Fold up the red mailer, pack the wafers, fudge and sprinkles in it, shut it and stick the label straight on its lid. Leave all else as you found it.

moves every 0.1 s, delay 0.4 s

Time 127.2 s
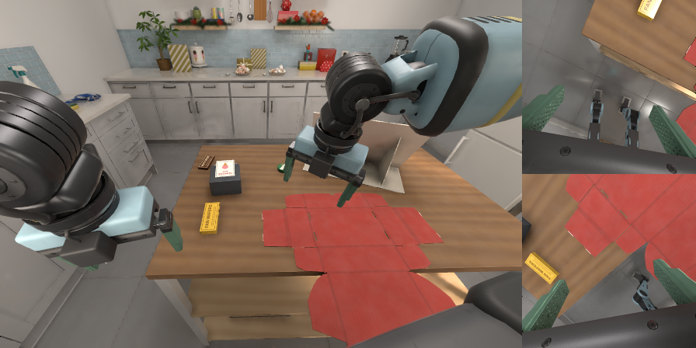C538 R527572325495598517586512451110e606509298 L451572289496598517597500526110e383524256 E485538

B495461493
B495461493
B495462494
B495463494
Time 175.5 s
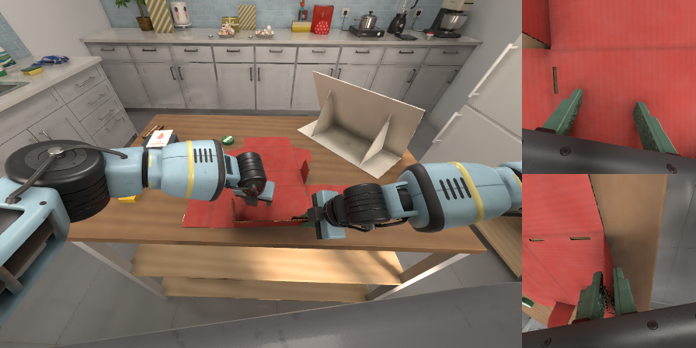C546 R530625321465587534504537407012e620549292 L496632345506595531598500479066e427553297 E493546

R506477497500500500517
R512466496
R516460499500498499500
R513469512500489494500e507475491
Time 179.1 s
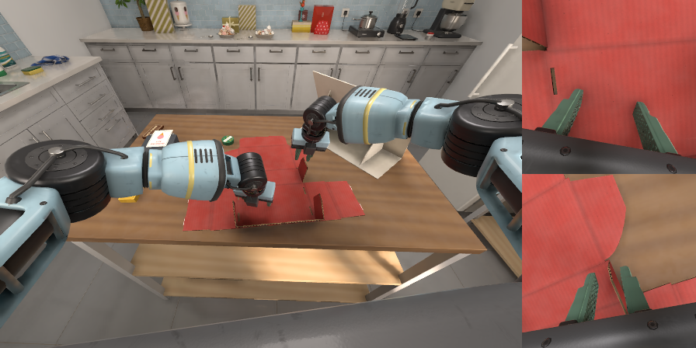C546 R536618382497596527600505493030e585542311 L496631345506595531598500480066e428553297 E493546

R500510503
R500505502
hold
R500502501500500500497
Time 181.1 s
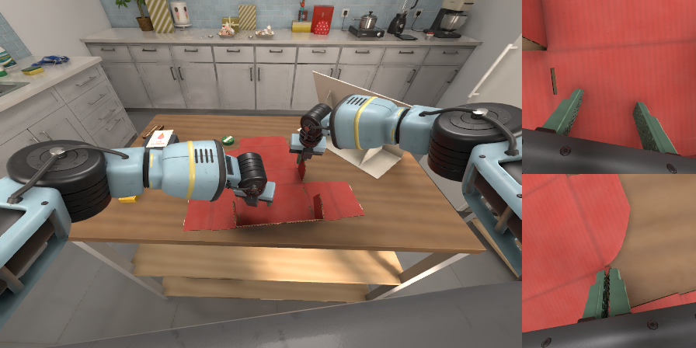C546 R535624384497596526600505494004e581546312 L496632345506595531598500480066e428554297 E493546

R502487479500497500500
R501490478500497500500
R500492476500497499500
R500496475499497499500
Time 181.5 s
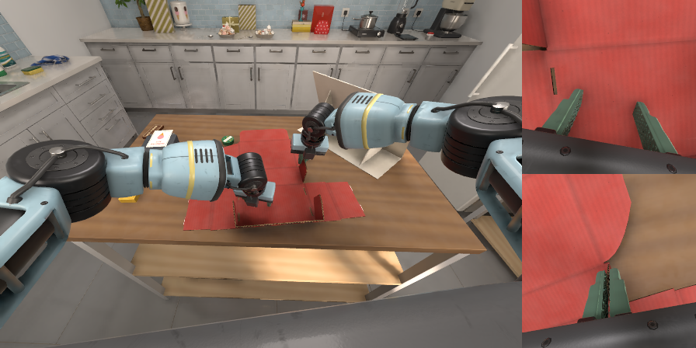C546 R536622381497596528600504496004e585543311 L496632345506595530598500479066e428553297 E493546

R501501474499497500500
R502505474500497500500
R502508475500497499500e510495495
R502512476499498499500
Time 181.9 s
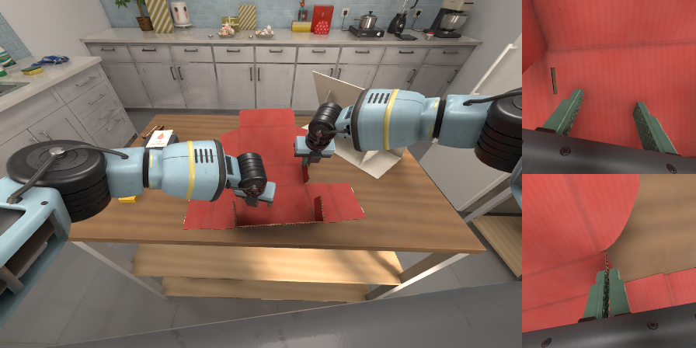C546 R537616373497595531600503501004e593538308 L497632345507595530598500478066e428554297 E493546

R502515477500498499507
R502518479500497499500
R502519482500497499500
R500515489
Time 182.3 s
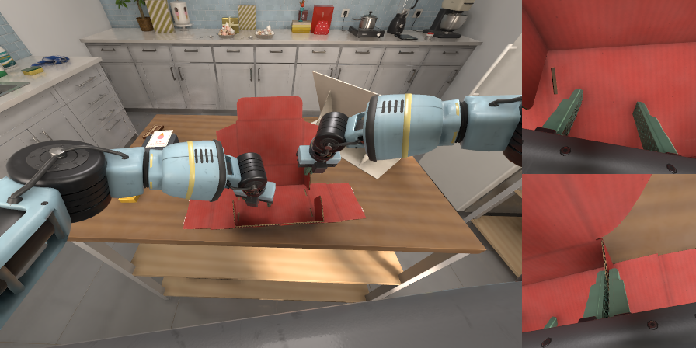C546 R538616362496594533600502506003e599535305 L497632345507595530598500478066e428554297 E493546

R499509496
hold
hold
L497491498501496500500
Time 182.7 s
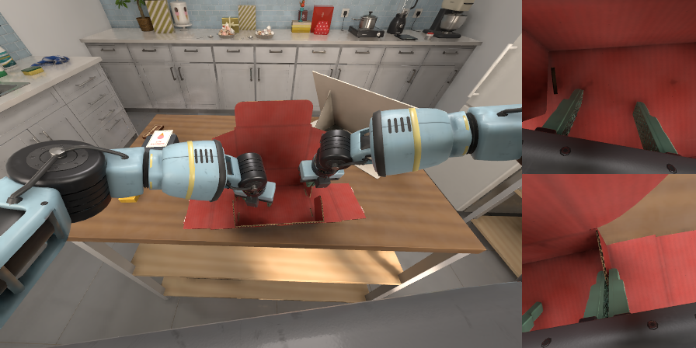C546 R539621353497593536599499510003e603535303 L497632345507595531598500478066e428554297 E493546

L496471493503492501500
L494455489505489501500
L489455483506488501497
L481461478507488501500
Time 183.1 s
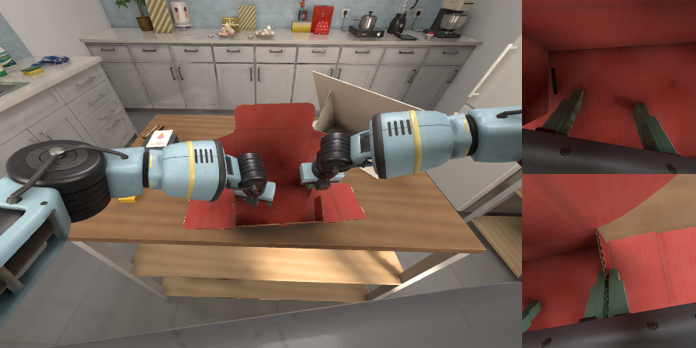C546 R539622352497593535599500510002e603536303 L497632345507595531598500478066e428554297 E493546

R500503500499499500507 L474469476508490500495
L469483475508492498500
R500503500500500500500 L468498478507493498500
L479521491504496499500
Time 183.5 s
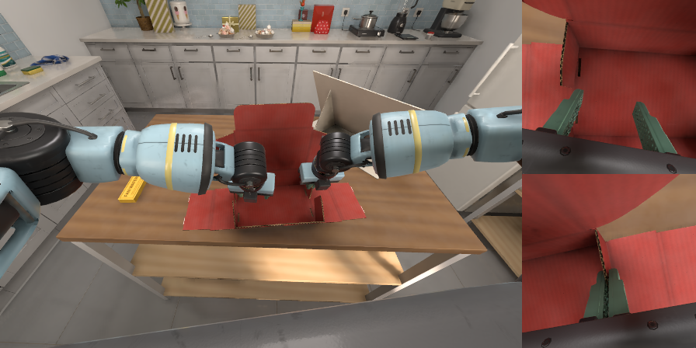C546 R539622352496594535599500511002e603536303 L492613338500592539600503495063e423543296 E493546

L491539505
R500503500 L498541511
L499533512500500500500e507517503
L499527513
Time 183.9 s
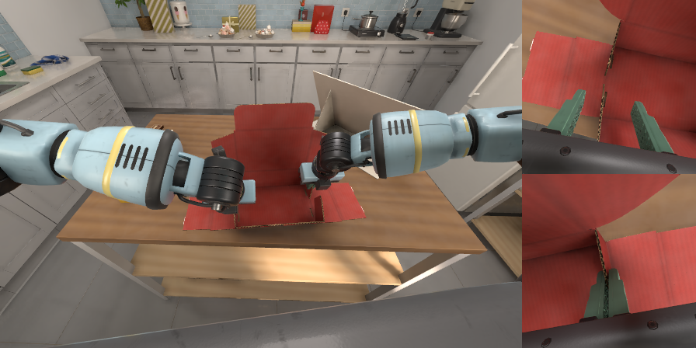C546 R539622352496594534599500511002e603536303 L480608328497587550600500507060e410536292 E493546

L499523514
L499515514
L499509513
L499508513
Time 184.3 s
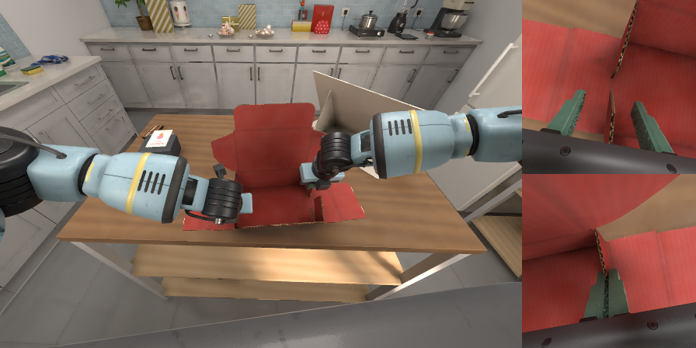C546 R539622352496594535599500511002e603536303 L479624333496587550600500507060e411545293 E493546

L499508514500500501480
L501508514
L503507513501500500464
L503505508
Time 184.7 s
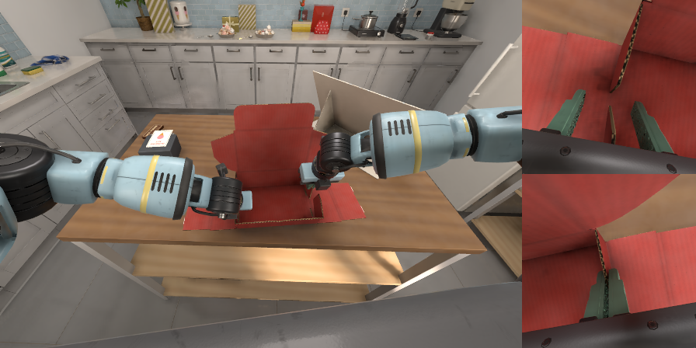C546 R539622352496594535599500511002e603536303 L478628339497587549600500507060e412549294 E493546

L502503503
hold
hold
hold
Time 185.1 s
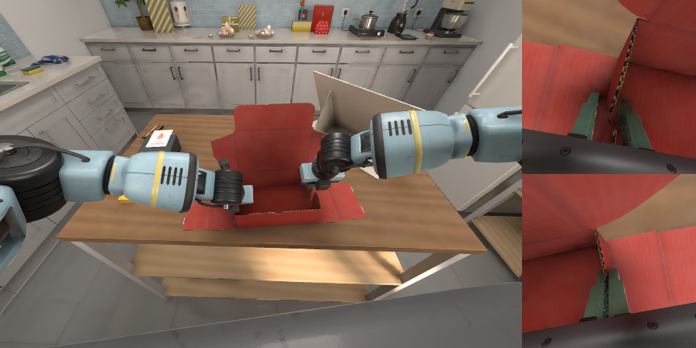C546 R539622352496594535599500511002e603536303 L479630345497587549600500507021e415550294 E493546

L501503499501500500480
hold
hold
L500503499
hold
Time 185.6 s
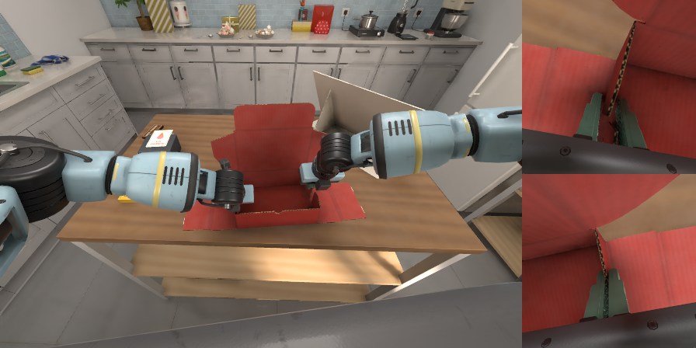C546 R539622352496594535599500511002e603536303 L479630345497587549600500507020e415550294 E493546

hold
R500503500499500500528
hold
hold
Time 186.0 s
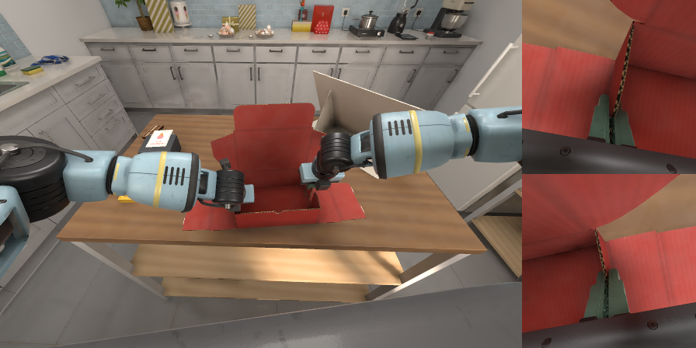C546 R539622352496594535599500511002e603536303 L479630345496587549600500508003e415550294 E493546

hold
hold
hold
R504490495498501500500
R510472485493502500500
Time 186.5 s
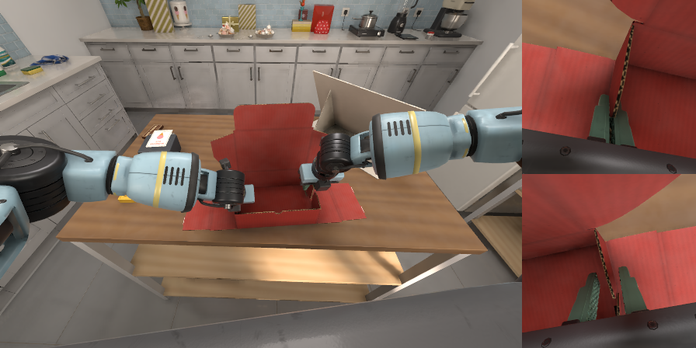C546 R539623351496594534599500511026e603536303 L479630345496587549600500508002e415550294 E493546

R522466483489501502488
R536476490488500507500
R547490497489499510484e538503470
R552498502490500510500
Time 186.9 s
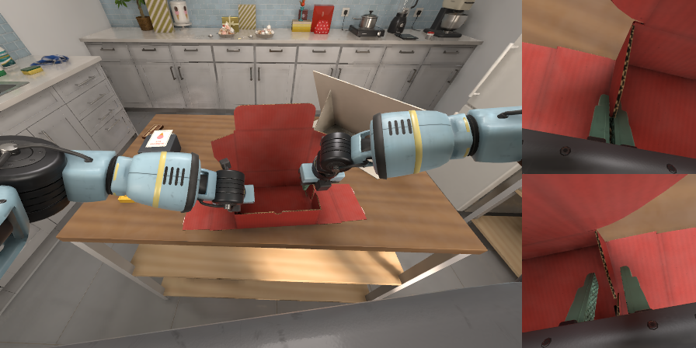C546 R539622351496594533599500511030e604535302 L479630345496587549600500507002e415550294 E493546

R552503504490502510497 L500503500500500499500
R551508505489505510500 L499503500501500496500
R548513506490506509495 L499503500501500494500
R544521506490506509500 L499503500501500494500
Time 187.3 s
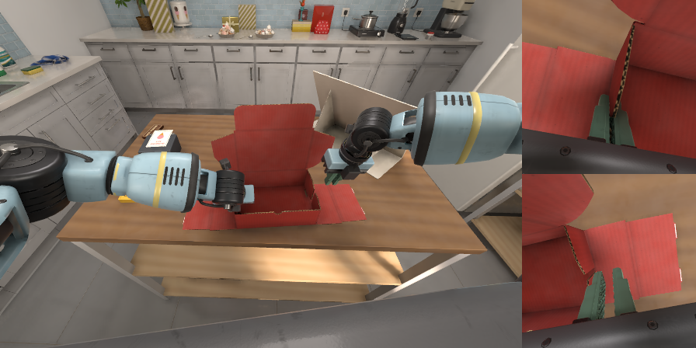C546 R554611346489598517599510509010e618532292 L479630345497587550600500507002e415550294 E493546

R533530504492505507500 L499503500501500494500
R517539503e496514506 L499503500501500493500
R505533502 L499503500501500495500
R501516501
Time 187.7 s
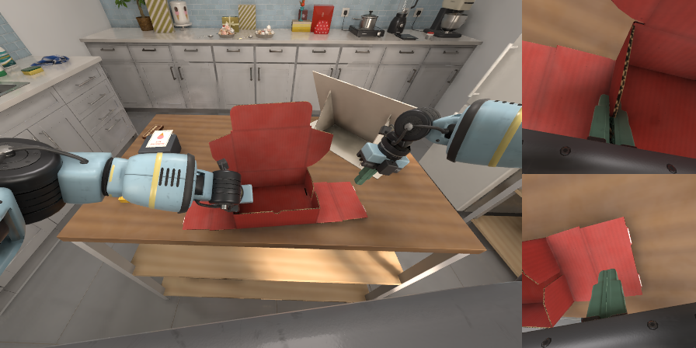C546 R576614349475597503597525500000e627539283 L479630345500587550600495507002e413551294 E493546

hold
hold
hold
hold
